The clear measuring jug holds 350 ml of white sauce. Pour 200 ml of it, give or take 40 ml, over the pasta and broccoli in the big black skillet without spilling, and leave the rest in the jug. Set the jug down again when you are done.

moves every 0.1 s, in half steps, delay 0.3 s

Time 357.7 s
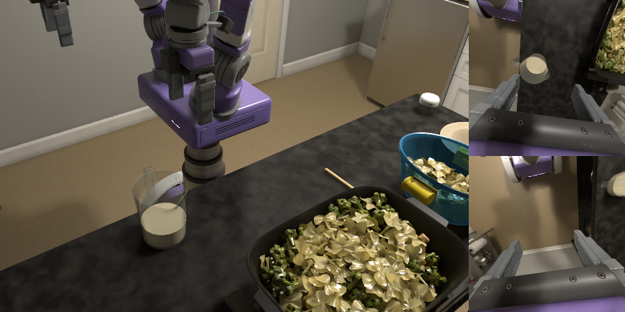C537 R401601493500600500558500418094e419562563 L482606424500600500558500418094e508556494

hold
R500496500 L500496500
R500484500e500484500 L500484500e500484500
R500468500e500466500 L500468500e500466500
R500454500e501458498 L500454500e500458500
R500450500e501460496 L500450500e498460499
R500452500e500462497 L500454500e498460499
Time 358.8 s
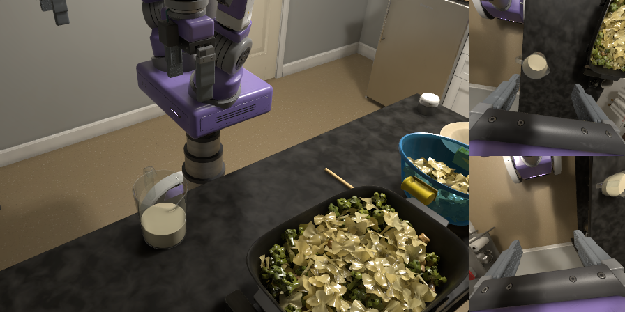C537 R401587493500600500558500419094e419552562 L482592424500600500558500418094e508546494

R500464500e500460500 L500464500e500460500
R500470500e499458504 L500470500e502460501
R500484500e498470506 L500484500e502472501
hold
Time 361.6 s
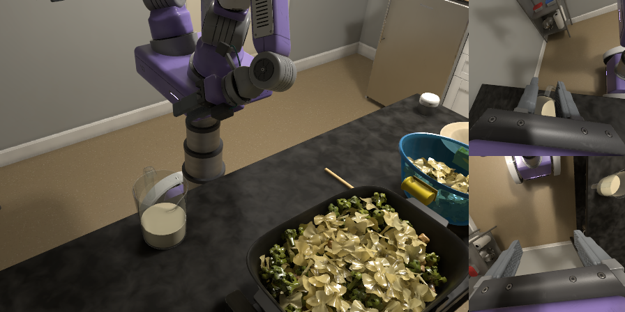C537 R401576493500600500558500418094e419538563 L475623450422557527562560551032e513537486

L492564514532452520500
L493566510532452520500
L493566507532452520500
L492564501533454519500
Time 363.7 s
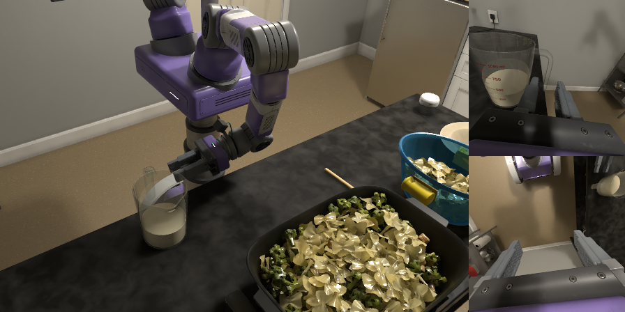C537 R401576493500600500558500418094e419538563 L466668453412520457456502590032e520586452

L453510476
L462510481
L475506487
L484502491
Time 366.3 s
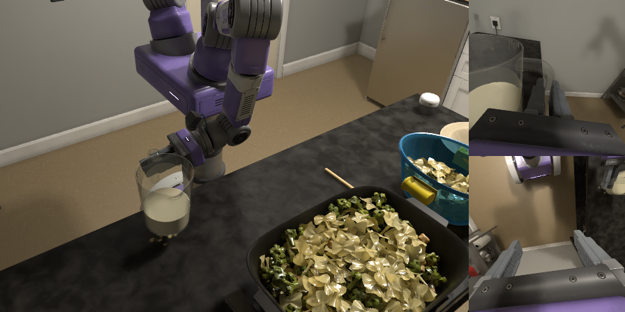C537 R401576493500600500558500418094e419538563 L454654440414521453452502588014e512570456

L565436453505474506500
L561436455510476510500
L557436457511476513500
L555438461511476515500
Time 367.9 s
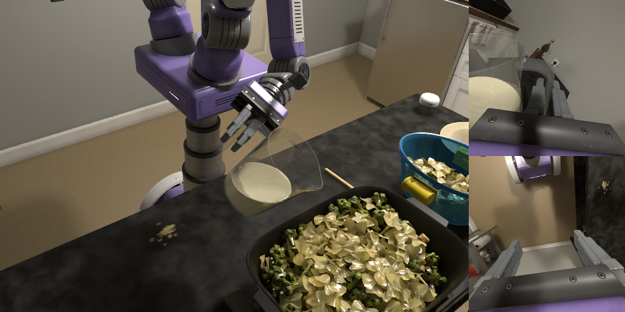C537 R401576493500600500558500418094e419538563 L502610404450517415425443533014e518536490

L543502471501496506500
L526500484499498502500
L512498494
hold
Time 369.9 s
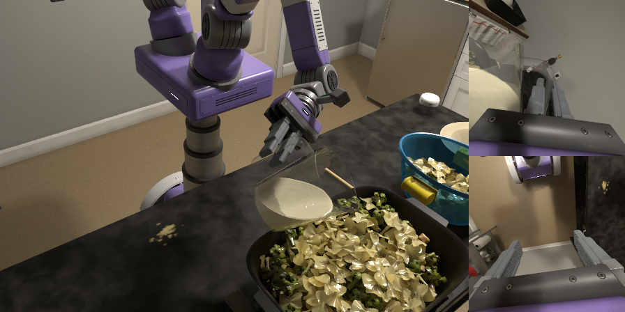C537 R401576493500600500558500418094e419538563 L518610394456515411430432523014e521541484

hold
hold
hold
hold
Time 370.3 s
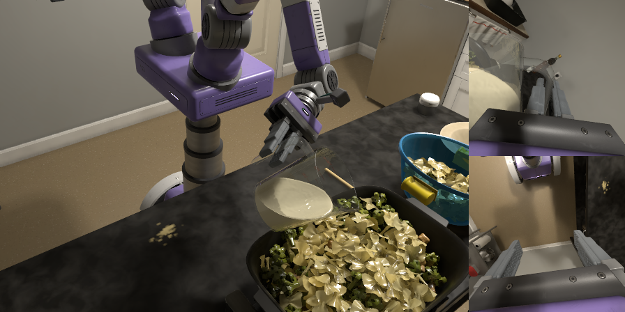C537 R401576493500600500558500418094e419538563 L518610394456515411430432523014e521541484

hold
hold
hold
hold
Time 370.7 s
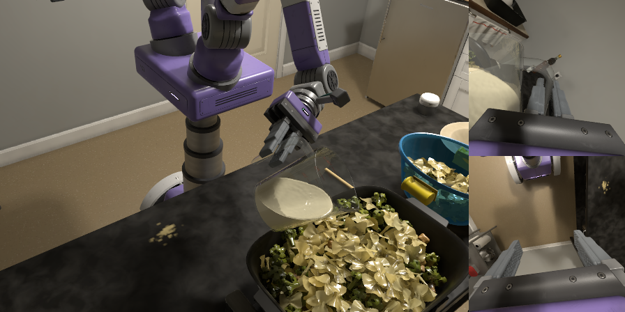C537 R401576493500600500558500418094e419538563 L518610394456515411430432523014e521541484

hold
hold
hold
L502496501500500503500
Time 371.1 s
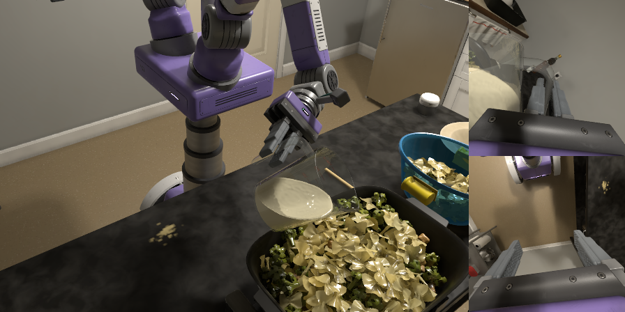C537 R401576493500600500558500418094e419538563 L518610394456515411430432523014e521541484

L504492501503500510500
L512490496506500519500
L522490493509500526500
L530494492509500529500
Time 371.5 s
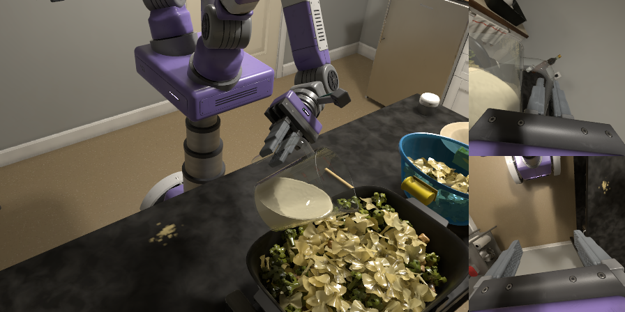C537 R401576493500600500558500418094e419538563 L518610394456515412432430522014e521541484

L534496490508500530500
L534498490508498530500
L534498490509498529500
L531498490509500526500
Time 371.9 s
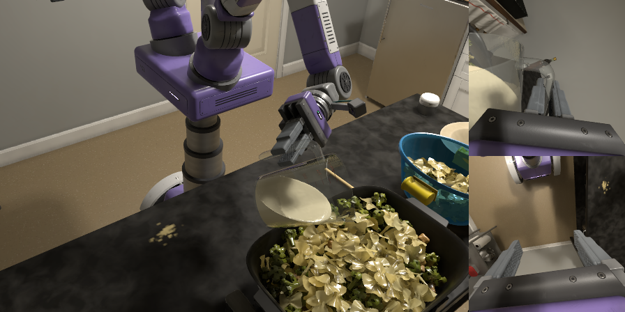C537 R401576493500600500558500418094e419538563 L523608392453511413448416517014e523543482

L529498491507500525500
L529494491505498523500
L527490493507500522500
L527488493508500520500
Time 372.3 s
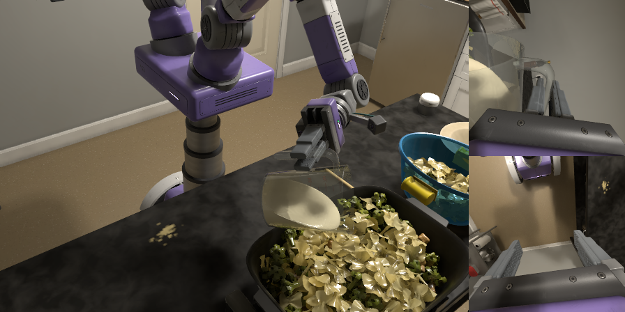C537 R401576493500600500558500418094e419538563 L530609390451507413468406510014e526547478

L527486493506500519500
L525486493504500518500
L522488493504500515500
L516490494504498512500
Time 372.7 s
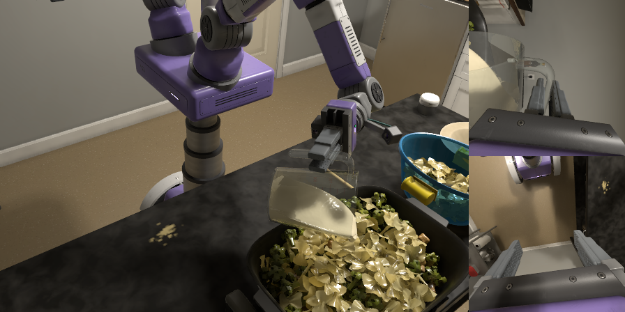C537 R401576493500600500558500418094e419538563 L537607388450504413485401505014e529551476

L510494497501498508500
hold
hold
hold
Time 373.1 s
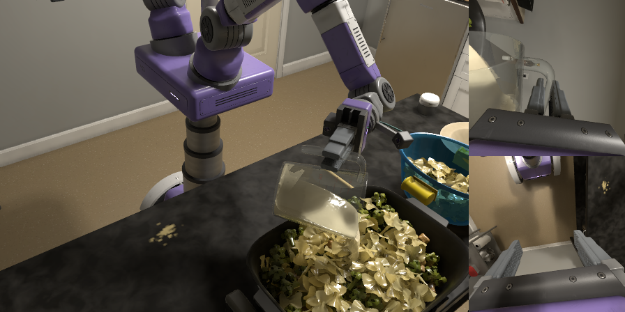C537 R401576493500600500558500418094e419538563 L541605386450501413495400502014e531553475

hold
hold
L500498500502502501500
hold
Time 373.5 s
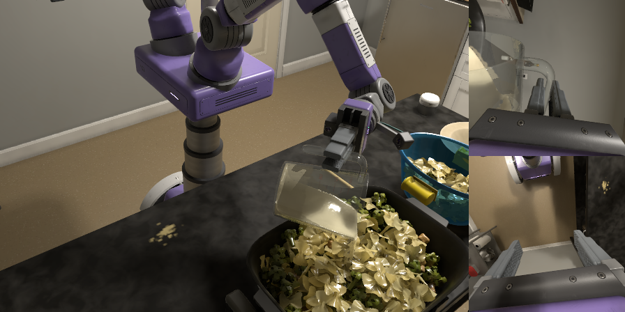C537 R401576493500600500558500418094e419538563 L541605386450501413496400502014e531553475

hold
hold
hold
hold
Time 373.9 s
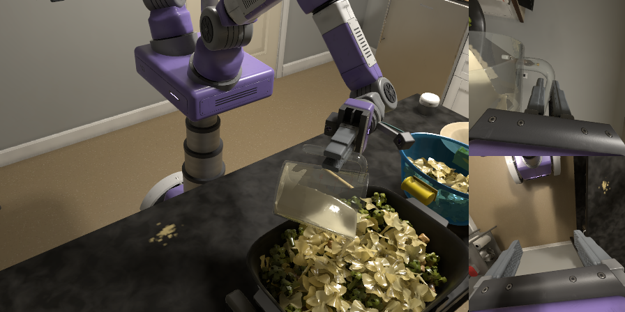C537 R401576493500600500558500418094e419538563 L541605386450501414496400501014e531553475

hold
hold
hold
hold
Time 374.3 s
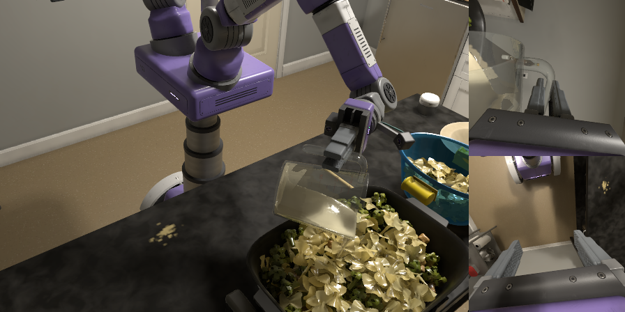C537 R401576493500600500558500418094e419538563 L541605386450501414496400501014e531553475

hold
hold
hold
hold
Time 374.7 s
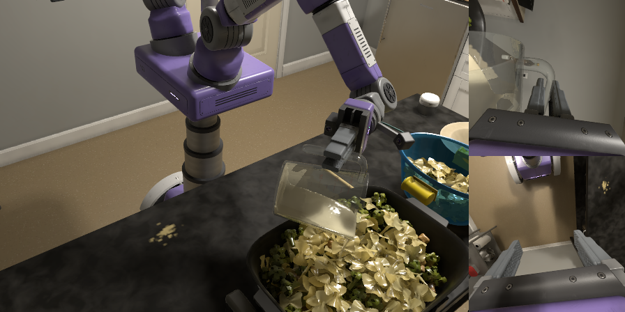C537 R401576493500600500558500418094e419538563 L541605386450501414496400501014e531553475

hold
hold
hold
hold
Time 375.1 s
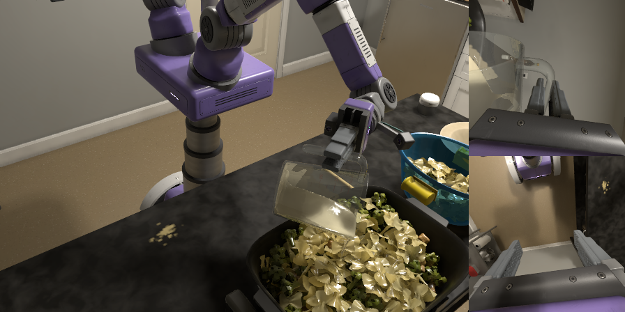C537 R401576493500600500558500418094e419538563 L541605386450501414496400501014e531553475

hold
hold
hold
hold
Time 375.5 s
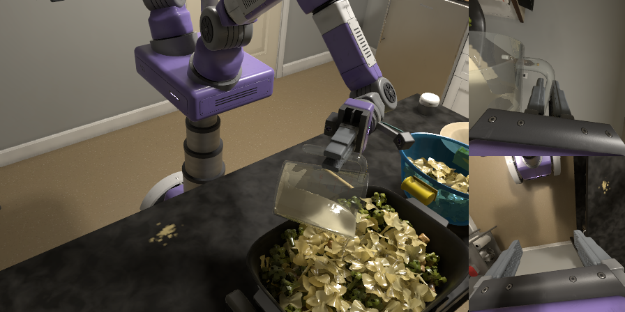C537 R401576493500600500558500418094e419538563 L541605386450501414496400501014e531553475

hold
hold
L499500502498500499500
L489502505497500493500
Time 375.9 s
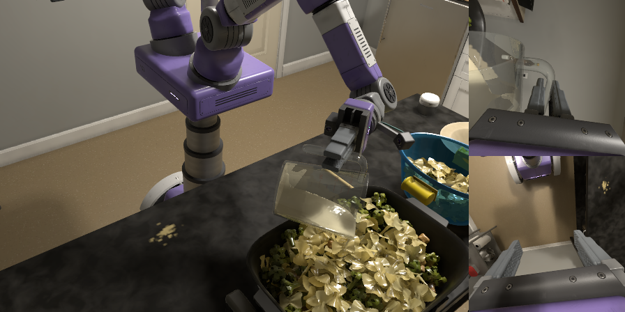C537 R401576493500600500558500418094e419538563 L541605386450501414496400501014e531553475

L479508509495500487500
L467512511492500477500
L458514514489500470500
L455510515489500467500
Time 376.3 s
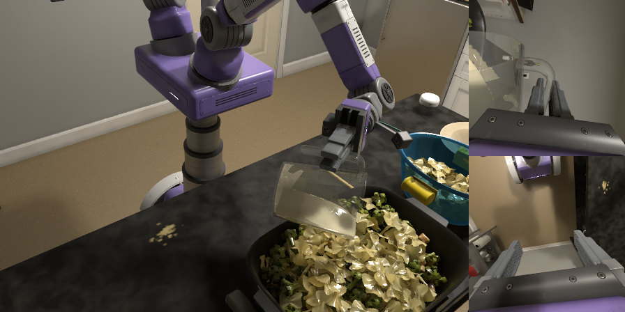C537 R401576493500600500558500418094e419538563 L540605386450501414494400502014e531553475

L456506513490500466500
L459500513489500467500
L462496512489500467500
L464498513490502466500
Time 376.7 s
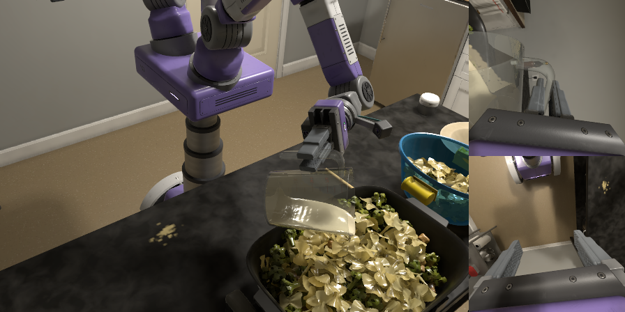C537 R401576493500600500558500418094e419538563 L532608389451506413473404509014e527549477

L466500513490502466500
L469504510489500467500
L474506509489500467500
L482510504489500467500
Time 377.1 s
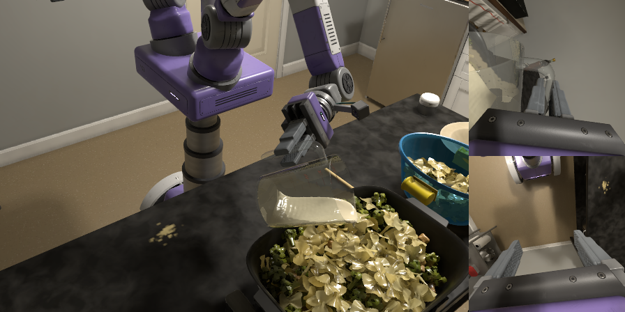C537 R401576493500600500558500418094e419538563 L523608392453512412446418518014e523543481

L492514501490500466500
L499518502490500466500
L504520501489500467500
L503524500490500466500
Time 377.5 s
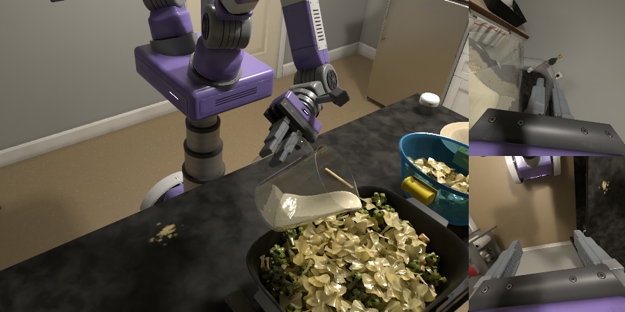C537 R401576493500600500558500418094e419538563 L518610394456515411429433523014e521541484

L501528498488500465500
L503528500488500465500
L502532501490500466500
L502534501490500466500e507516483
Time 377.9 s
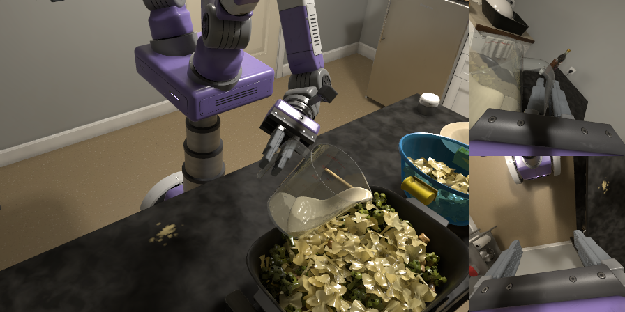C537 R401576493500600500558500418094e419538563 L518615394461519410413459528014e520541483

L503536500487500466500
L503534500490500469500
L500530500493500473500
L500520500494500481500
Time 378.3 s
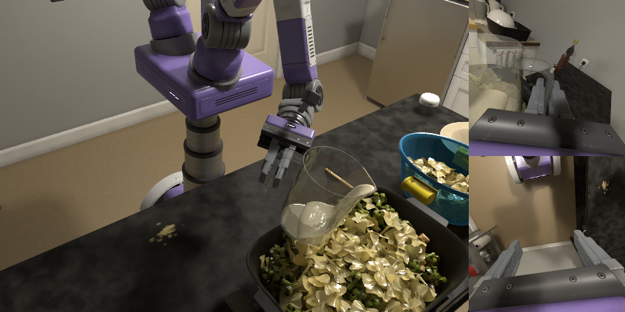C537 R401576493500600500558500418094e419537563 L519623394467521408406484531014e521544479

L502514501496500488500
L502506501497500493500
hold
hold
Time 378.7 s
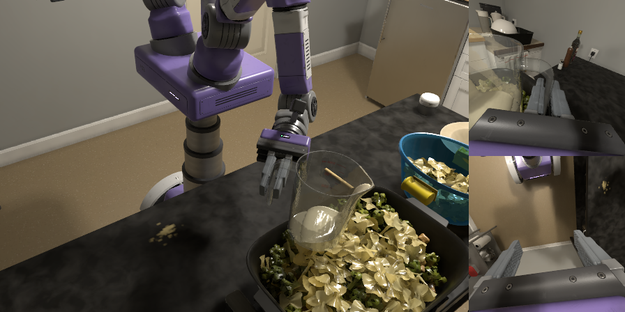C537 R401576493500600500558500418094e419537563 L519629393470521407405501531014e521548475

hold
hold
L500498500
hold
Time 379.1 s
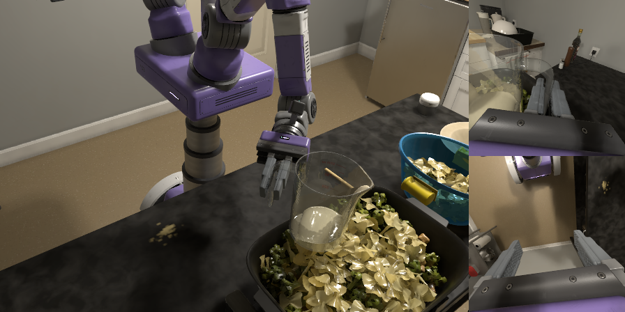C537 R401576493500600500558500418094e419537563 L519630394470521407405504531014e521549474

hold
L500498500498500496500
hold
L499500502
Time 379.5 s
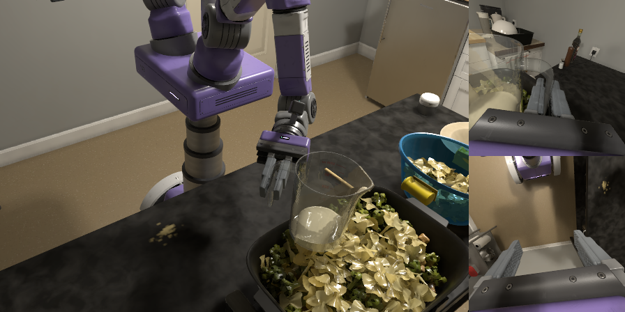C537 R401576493500600500558500418094e419537563 L519630394470521407405504531014e521549474

L494498505498500496500
L485496511497500493500
L469492522497502493500
L452490532498506496500
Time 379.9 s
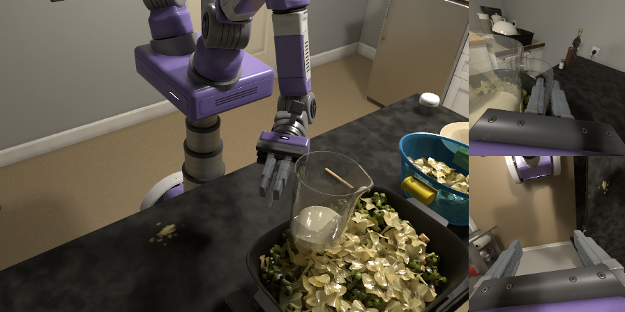C537 R401576493500600500558500418094e419537563 L519630394471521407405505531014e521549474

L434490544498512499500
L423494553500520500500
L415500557500526500500
L411508559500530500500
